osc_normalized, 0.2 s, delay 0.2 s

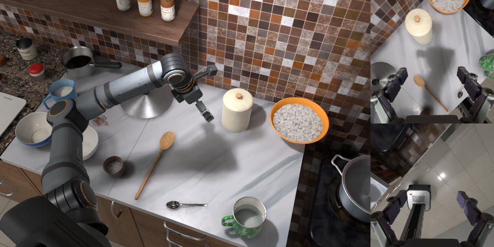R 641 -215 155, 0 0 -100, 0 -100 0, 106. L 516 463 257, 39 2 -92, 2 -100 -1, 106. Camera 191 -196 1179, 22 54 -81, 91 -41 -3

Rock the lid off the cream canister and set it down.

[0.000, 0.000, 0.000, 0.000, 0.000, 0.000, -1.00, 0.060, -0.045, -0.009, -0.014, -0.046, 0.013, -1.00]
